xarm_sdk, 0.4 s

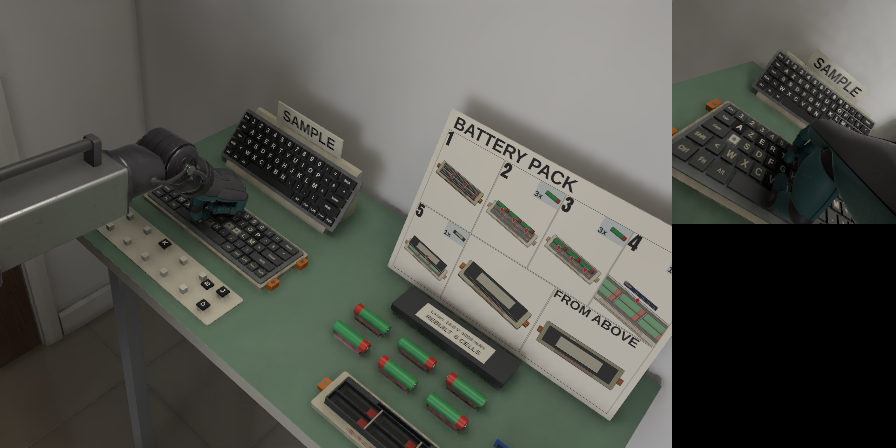R 804 74 1, 0 8 -100, 100 -5 -1, 2, tips 18 31 104, 18 63 104, 7 34 79, -8 30 72, -18 30 63. Base. Camera 216 -596 811, 61 42 -67, 66 -75 12
arm.set_servo_cartesian([803.6, 74.3, 1.3, -179.6, -4.3, 87.0])
arm.set_gripper_position(23)
arm.move_thumb(18.1, 31.2, 104.3)
arm.move_index(18.3, 63.2, 104.5)
arm.move_middle(6.9, 34.1, 78.9)
arm.move_ring(-7.8, 30.3, 72.2)
arm.move_little(-17.5, 30.4, 63.3)
base.move(0.0, 0.0, 0.0)

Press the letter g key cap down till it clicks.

arm.set_servo_cartesian([795.1, 74.5, 8.2, -172.4, -4.1, 86.9])
arm.set_gripper_position(34)
arm.move_thumb(18.0, 31.0, 104.3)
arm.move_index(17.8, 65.1, 105.3)
arm.move_middle(6.9, 34.6, 82.0)
arm.move_ring(-8.3, 30.4, 73.5)
arm.move_little(-17.5, 31.4, 65.6)
base.move(-0.1, 0.0, 0.0)
